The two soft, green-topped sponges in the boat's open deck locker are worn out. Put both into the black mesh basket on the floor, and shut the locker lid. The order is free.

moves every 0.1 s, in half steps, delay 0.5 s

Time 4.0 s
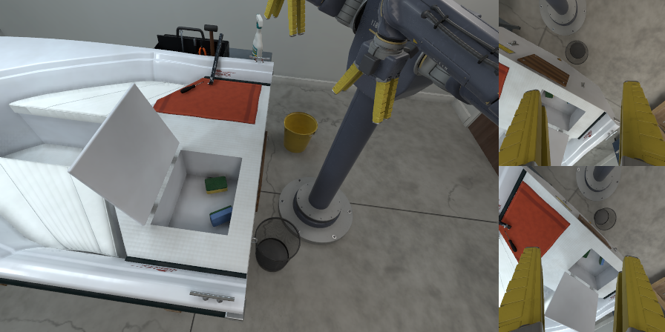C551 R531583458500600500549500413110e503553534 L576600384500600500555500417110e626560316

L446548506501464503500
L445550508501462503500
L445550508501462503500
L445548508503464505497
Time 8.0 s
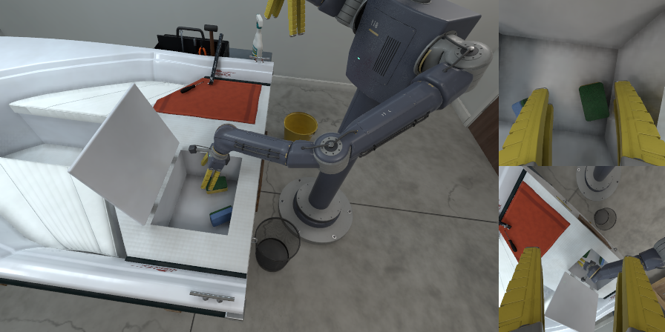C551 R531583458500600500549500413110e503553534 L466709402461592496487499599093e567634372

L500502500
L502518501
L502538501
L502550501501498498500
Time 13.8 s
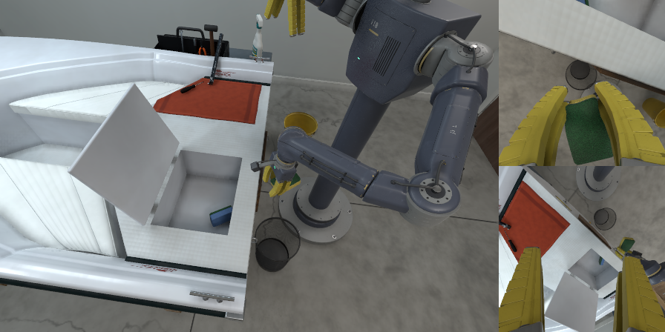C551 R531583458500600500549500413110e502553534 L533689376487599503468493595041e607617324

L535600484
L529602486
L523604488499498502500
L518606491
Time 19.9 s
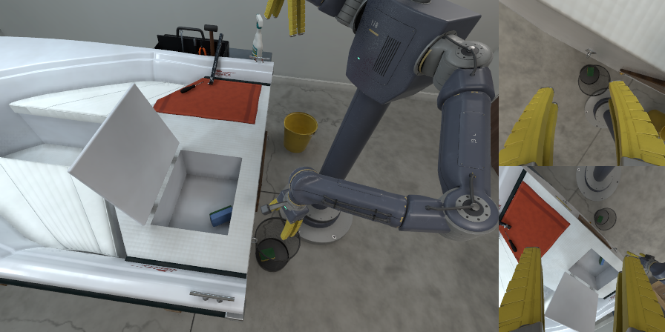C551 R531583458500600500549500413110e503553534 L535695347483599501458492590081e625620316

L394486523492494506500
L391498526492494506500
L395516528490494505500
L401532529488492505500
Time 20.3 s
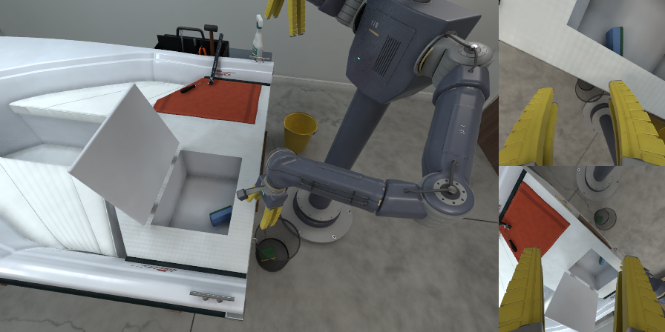C551 R531583458500600500549500413110e503553534 L515681350481598498457494590081e610613321

L415554532487490507500
L429572532487490507500
L453586529487492507500
L474586523487492507500
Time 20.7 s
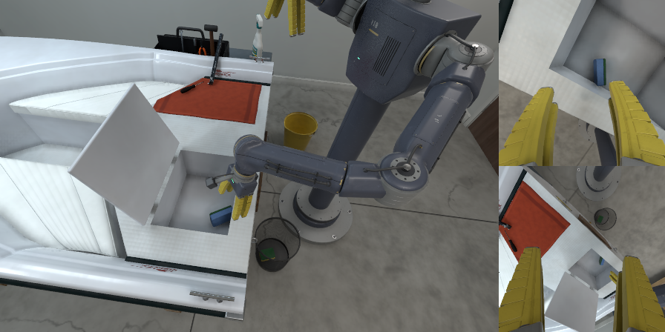C551 R531583458500600500549500413110e503553534 L492679355478597492453497588081e590612333

L491576516490494505500
L499556510492496504500
L503532505
L504512501497498501500
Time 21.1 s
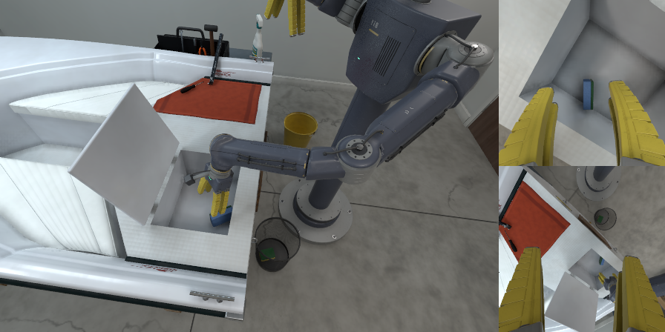C551 R531583458500600500549500413110e503553534 L475691362477596483447502585081e573617352

L500502500
L500500500500500500500
hold
L501502498
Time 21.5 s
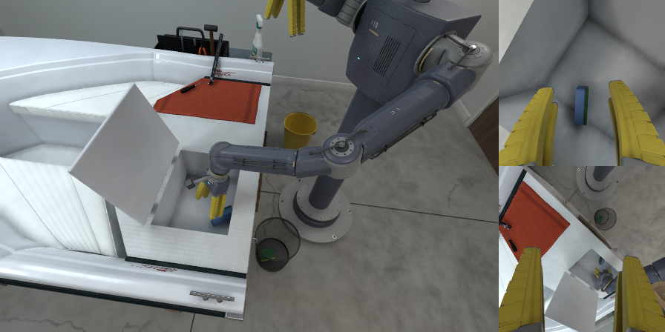C551 R531583458500600500549500413110e503553534 L473705365475594476443506582081e569626362

L500520500e495502509
L499540502500498500503e492508518
L499554502e493520527
L500558500500496500500
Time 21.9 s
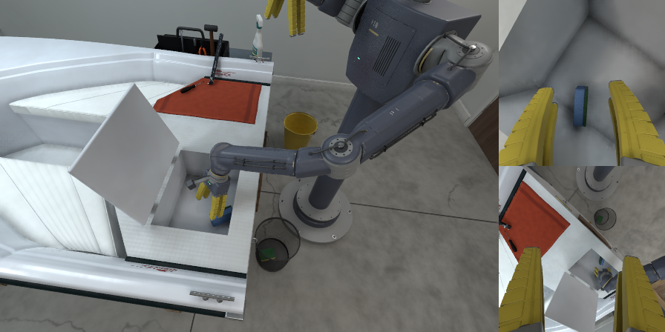C551 R531583458500600500549500413110e503553534 L473705365475594475443506582081e569627363

L502560501
L502558501499498502500
L502552501499498502500
L499542502
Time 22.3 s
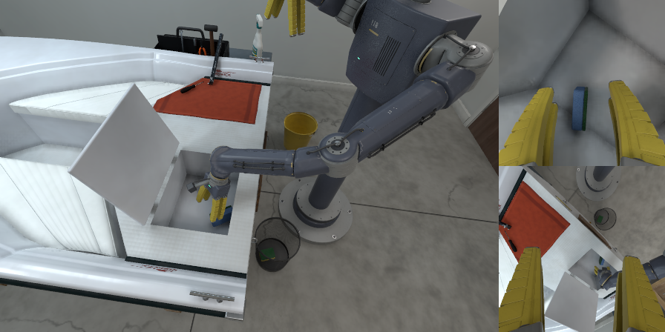C551 R531583458500600500549500413110e503553534 L473711365475594475442506581081e568628365

L499524502
hold
hold
L500498500500498500460
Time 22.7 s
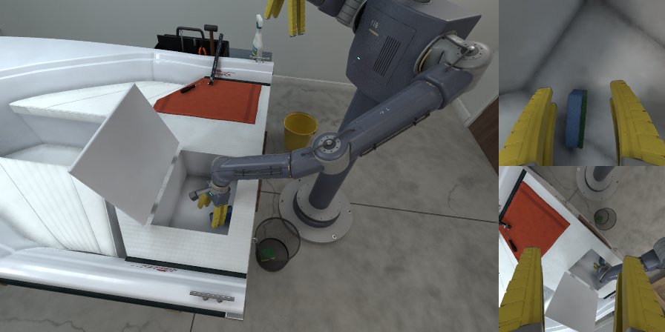C551 R531583458500600500549500413110e503553534 L473724365475594475441506580085e567635372

L500500500500498500460
L500500500500500500460
hold
L500500500500500500460
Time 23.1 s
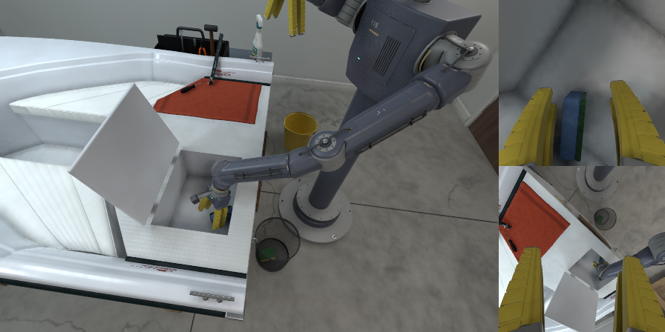C551 R531583458500600500549500413110e503553534 L473728365475594475440506580085e567638378

L500500500500500500460
L500500500500500500467
hold
hold
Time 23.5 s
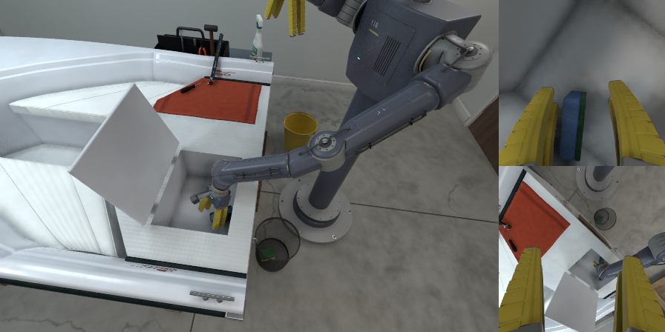C551 R531583458500600500549500413110e503553534 L473728365475594475440506580075e567638378

hold
L500496500
L496474501
L492448500
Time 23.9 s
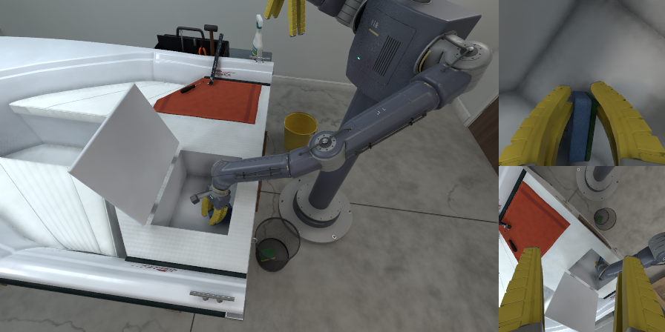C551 R531583458500600500549500413110e503553534 L473728365475594474440506580025e567638378

L487422500
L487404502
L486394504
L487392502
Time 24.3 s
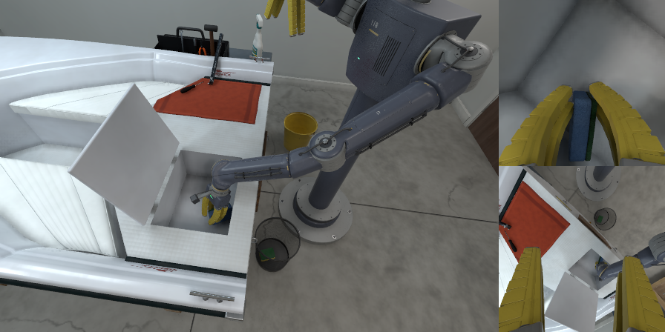C551 R531583458500600500549500413110e503553534 L473727366476594474440506580024e567638377

L485392502
L485394500
L487408502
L491426501
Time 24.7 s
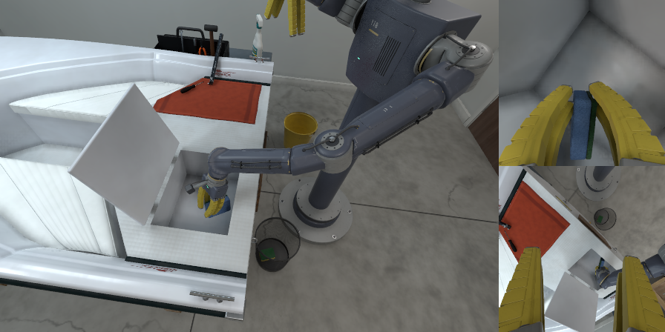C551 R531583458500600500549500413110e503553534 L470709366475593474440506580024e566629369

L496458501
L498486499
hold
hold
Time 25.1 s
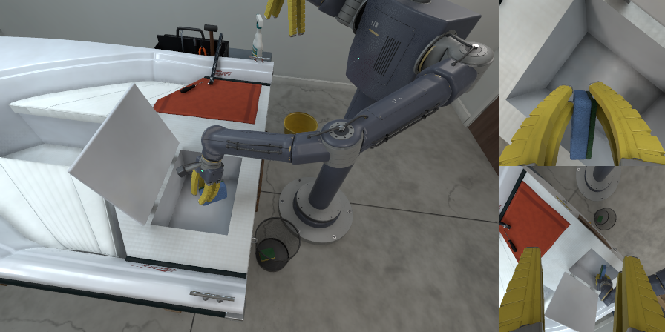C551 R531583458500600500549500413110e503553534 L468686366475593474440506580024e565614363

hold
R484502503497506497500 L526484498503500497500
R466502508492514493500 L556466497504500493500
R452504512488522490500 L580454494507498490500
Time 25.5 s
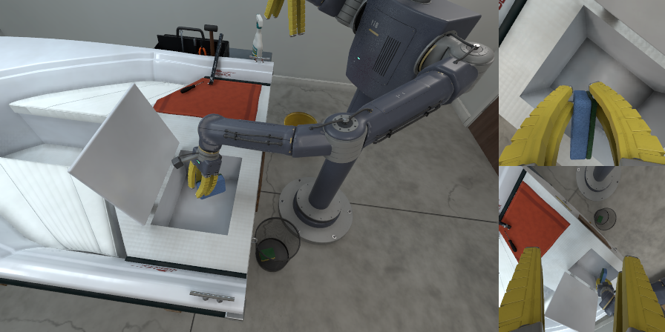C551 R531583458500600500549500413110e503553534 L467679366475594474440506580024e564608362

R441504513487526488496 L594456496511498487500
R433506514485528487500 L603460493511496485500
R430506516485530487494 L611468495511496485500
R431508518485532487500 L614482498513496485500e565490432
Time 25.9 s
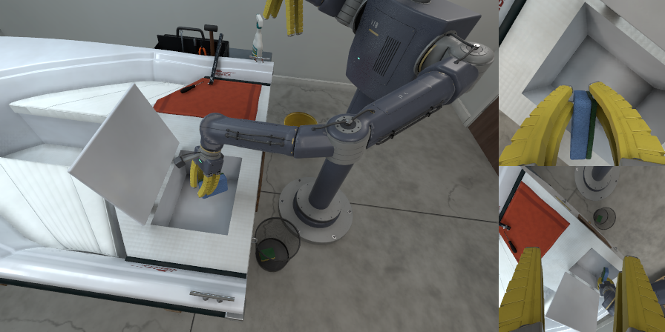C551 R529583459502600498547498412110e502554535 L470677366477594475440506580024e565607360

R433508514487532488500 L614500496514494483500
R431508514487532488500e501542532 L612520498513494485500
R430508516487532488497 L607536500512494487500
R430508516487532488500 L600556502512494489500
